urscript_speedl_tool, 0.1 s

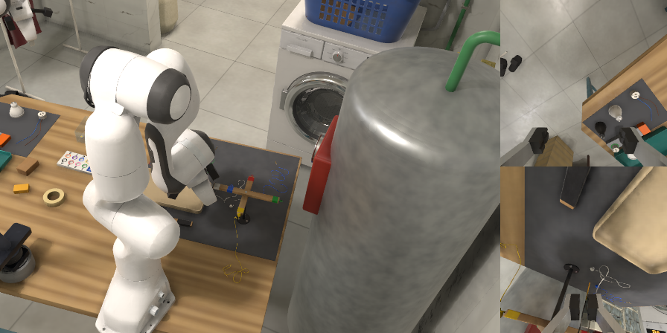R -43 1123 972, 45 89 -6, -29 21 94, 8. L -735 991 1563, 4 100 5, 55 2 -83, 80. Camera 1218, 5 72 70, 100 -7 0

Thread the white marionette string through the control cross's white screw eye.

speedl(in_tool([0.000, 0.000, 0.000, 0.00, 0.00, 0.00]), a=5) # right
rq_move(239) # right
speedl(in_tool([0.000, 0.000, 0.000, 0.00, 0.00, 0.00]), a=5) # left
rq_move(0) # left
